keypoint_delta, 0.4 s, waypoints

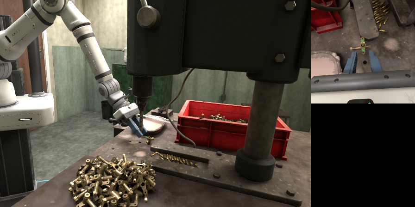R -40 325 769, 63 72 -30, -43 1 -90, 27. Camera 364, 1 26 97, 100 -5 0

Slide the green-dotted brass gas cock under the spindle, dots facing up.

R510512493500501502500501502
